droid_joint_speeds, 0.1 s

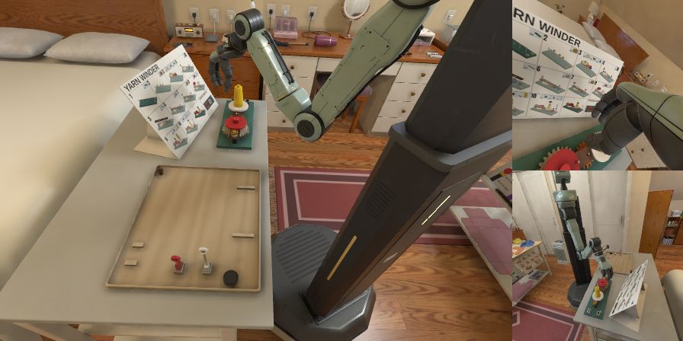R joints -26 14 122 -7 -99 9, 559 225 203, 1 1 -100, 97 24 1, 34, tips 20 29 149, 31 82 150, 8 82 149, -13 49 80. Torso joints 633. Base. Camera -282 526 630, 62 -35 -70, -45 -89 5

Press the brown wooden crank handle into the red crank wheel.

[-0.52, -0.02, -0.05, -0.23, 0.00, 0.26, 0.77, 0.000, -0.091, 0.020, 0.010, 0.058, 0.020, 0.000, 0.038, 0.020, 0.000, 0.000, 0.040, 0.000, 0.000, 0.000, 0.00]
